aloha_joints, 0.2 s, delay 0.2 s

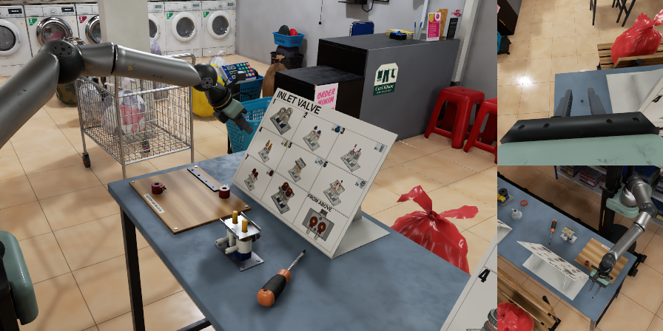R joints 48 64 -57 64 61 37 165, 222 -778 115, 0 -64 -77, -100 0 0, 30. Torso joints 514. Base. Camera -825 -73 582, 74 -51 -43, -56 -83 3
[0.838, 1.114, -0.991, 1.126, 1.064, 0.637, 2.875, 0.27, 0.514, 0.000, 0.000, 0.000]

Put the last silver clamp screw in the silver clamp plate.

[0.845, 1.171, -0.952, 1.150, 1.141, 0.563, 2.814, 0.27, 0.514, 0.000, 0.000, 0.000]
